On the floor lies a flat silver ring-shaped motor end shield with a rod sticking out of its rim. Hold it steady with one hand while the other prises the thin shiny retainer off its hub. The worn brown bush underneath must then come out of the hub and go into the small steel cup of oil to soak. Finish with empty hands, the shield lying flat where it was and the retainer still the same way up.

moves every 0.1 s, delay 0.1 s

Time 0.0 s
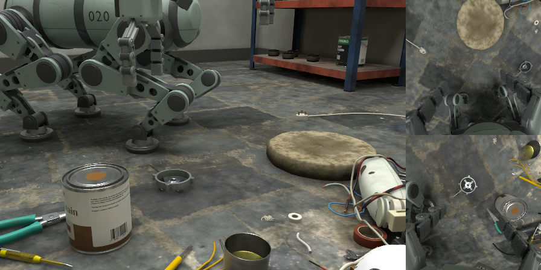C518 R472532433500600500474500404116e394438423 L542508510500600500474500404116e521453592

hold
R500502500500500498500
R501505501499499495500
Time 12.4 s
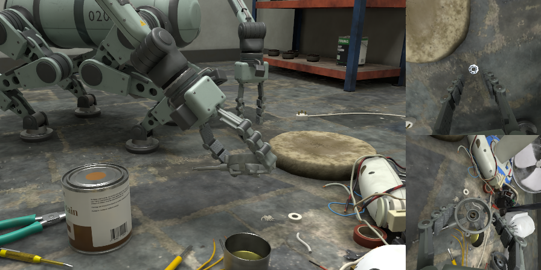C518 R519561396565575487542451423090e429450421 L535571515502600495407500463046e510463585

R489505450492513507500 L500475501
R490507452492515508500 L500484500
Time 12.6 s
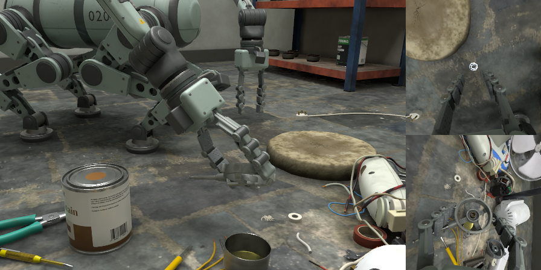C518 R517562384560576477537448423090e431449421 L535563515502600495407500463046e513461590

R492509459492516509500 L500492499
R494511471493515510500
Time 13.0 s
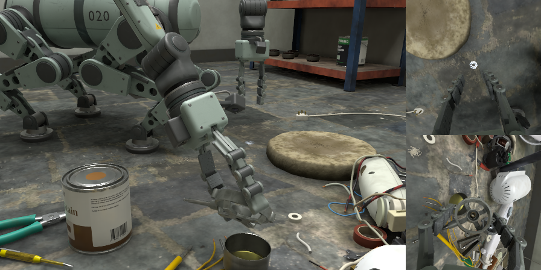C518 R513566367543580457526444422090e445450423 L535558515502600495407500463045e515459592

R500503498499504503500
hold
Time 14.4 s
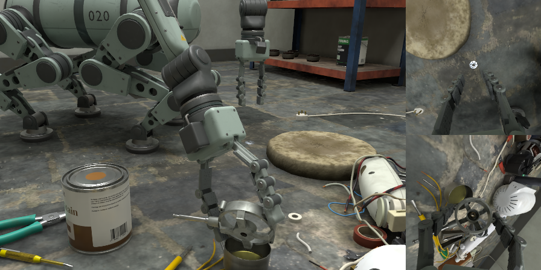C518 R515570365535580451564441451090e458452430 L535558515502600495407500463045e515459592

R502501501491482511500
R502500502490483510500
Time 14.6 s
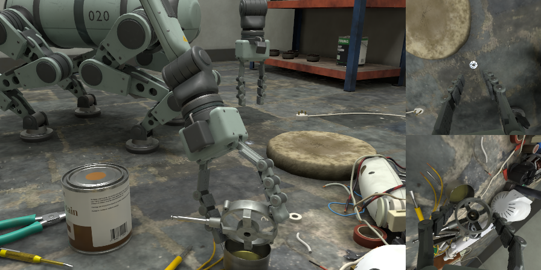C518 R516570365536580451575444464090e459453431 L535558515502600495407500463045e515459592

R501500501488483509500
R501500502487483508500
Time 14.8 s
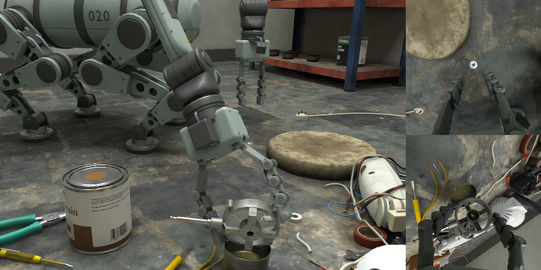C518 R516570366536579450583448479090e459453432 L534558515502600495407500463045e515459592

R501499503485485506500
R501498503483487503500
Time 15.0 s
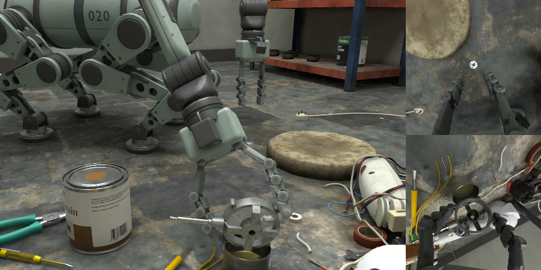C518 R517571366538576447588453496090e458454432 L534558515502600495407500463045e515459592

R501496504483490500500
R501493503484493497500
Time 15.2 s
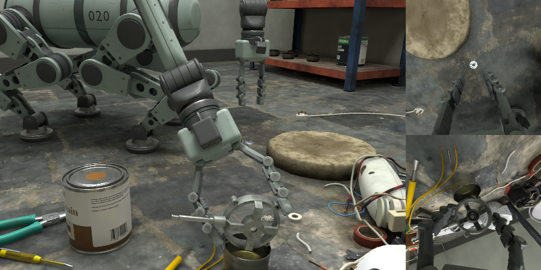C518 R517570367541570442589456510090e457456434 L535558515502600495407500463045e515459592

R500493502489496497500
R500495502493498498500
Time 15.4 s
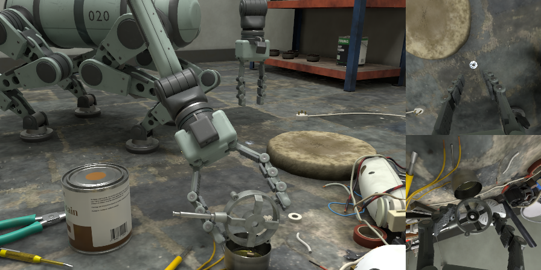C518 R517569367546562436587456521090e456458436 L535558515502600495407500463045e515459592

R500497500
hold
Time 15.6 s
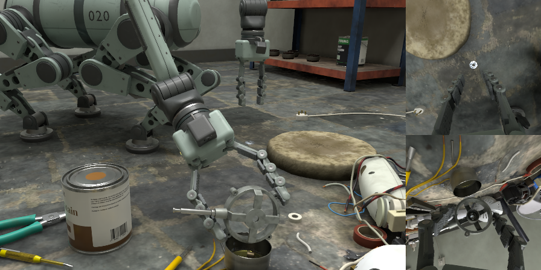C518 R517567368548557434586456525090e456459437 L535558515502600495407500463045e515459592

hold
hold
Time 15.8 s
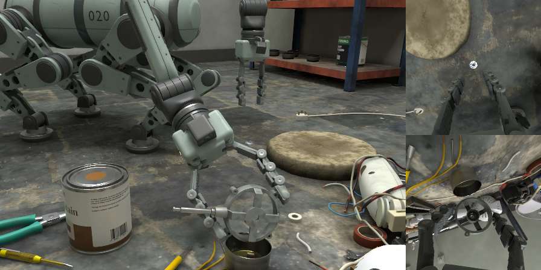C518 R517567368548557433586456525090e456459437 L534558515502600495407500463045e515459592

hold
hold
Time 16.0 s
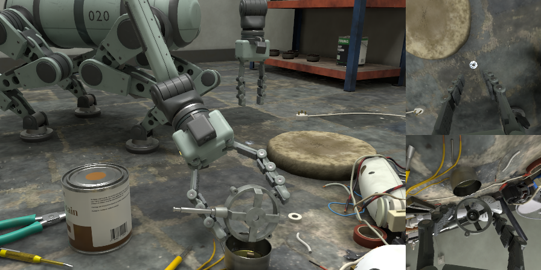C518 R517567368548557433586456525090e456459437 L534558515502600495407500463045e515459592

R499496499501502498500e500493490
R499492499504504497500e495486480
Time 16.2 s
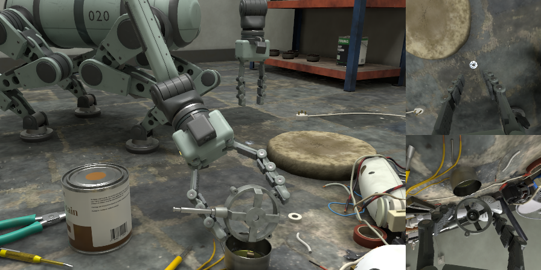C518 R517567368548557433586456525090e456459437 L534558515502600495407500463045e515459592

R499490499508506494500e491483476
R499490499512510491500e489483477
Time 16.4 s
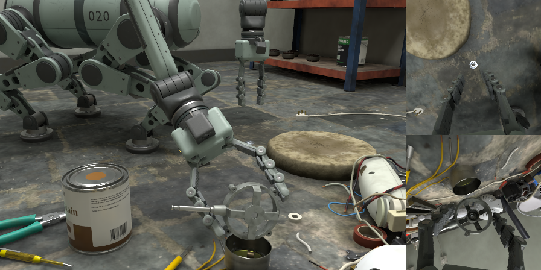C518 R517566368548557433586453521090e455456433 L534558515502600495407500463046e515459592

R498492499515513489500 L500500500
R499493498517515488500
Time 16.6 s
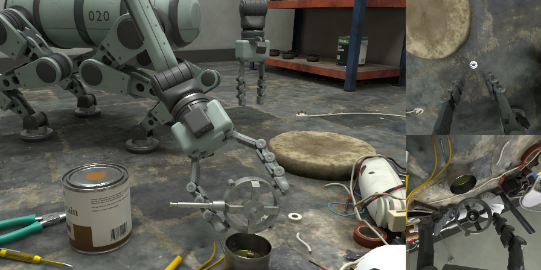C518 R516564368547560435584446510090e452452428 L535558515502600495407500463046e515459592

R498495498517516488500
R497496498517517488500
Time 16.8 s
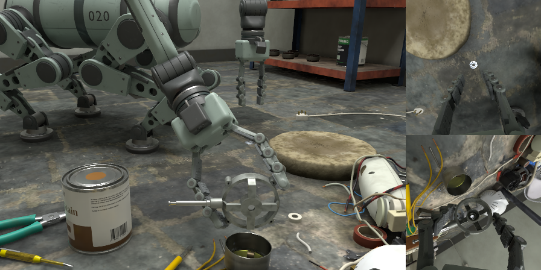C518 R516562367545564438578438493090e450449424 L535558515502600495407500463046e515459592

R497498499517518488500
R497498498516518489500
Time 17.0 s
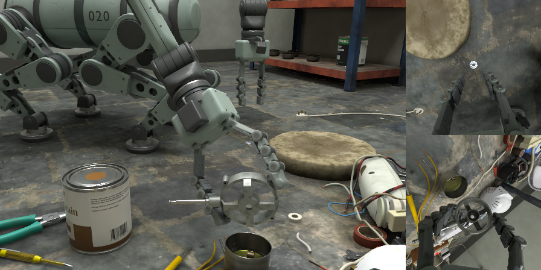C518 R516561367543568441570433475090e448448422 L535558515502600495407500463046e515459592

R498498499516517488500
R497498499516517487500
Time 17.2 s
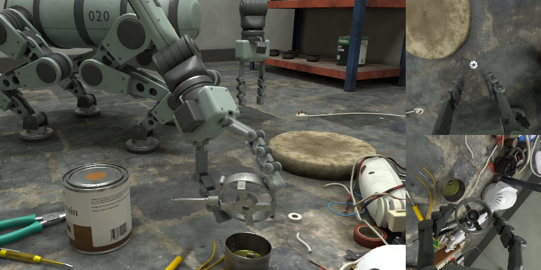C518 R515561367541572444559432457090e447446421 L535558515502600495407500463046e515459592

R497498503516516486500
R495498506516516486500
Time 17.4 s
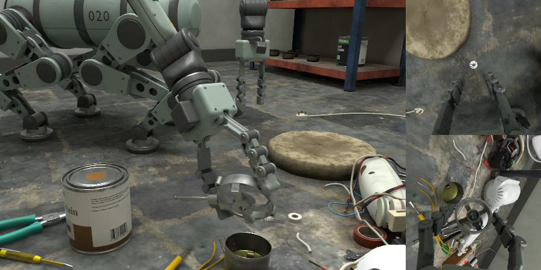C518 R514561366541574447546433441090e445446419 L535558515502600495407500463046e515459592

R492500514516514485500
R489502524516512484500
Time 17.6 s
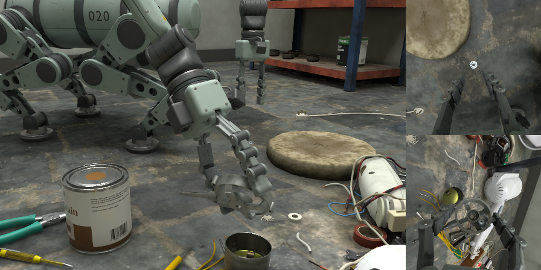C518 R513560368543576452530437428090e441445418 L535558515502600495407500463046e515459592

R484505536515509484500
R482508545514505485500
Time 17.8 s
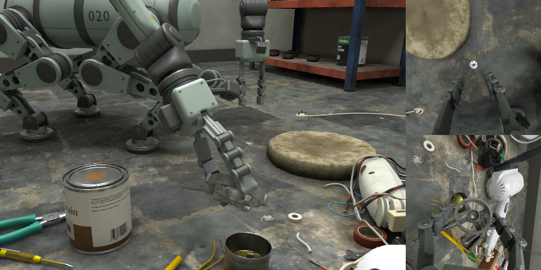C518 R511561373548576457515444418090e434446419 L535558515502600495407500463046e515459592

R481510549512503487500e453520524
R480510549511501488500e455523533
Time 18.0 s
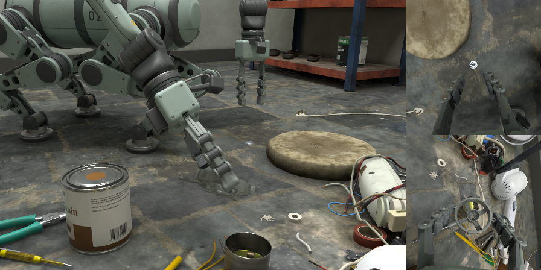C518 R507562383555575463506453412090e423450422 L535558515502600495407500463046e515459592

R481509549511500489500e455527545
R479509549511501491500
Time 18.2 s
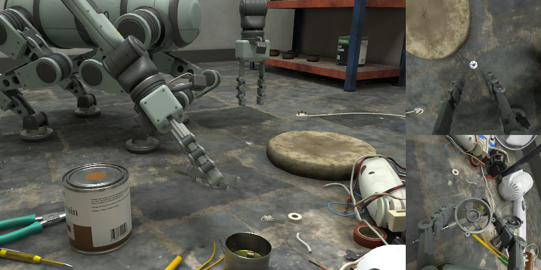C518 R503565394561573469501460408090e414454428 L535558515502600495407500463046e515459592

R479511548512501491500
R480512547513500491500
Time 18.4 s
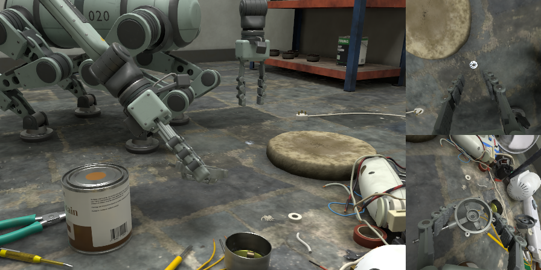C518 R498567405566571475498469405090e404460439 L535558515502600495407500463046e515459592

R479516546514500492500
R482518545514501493500
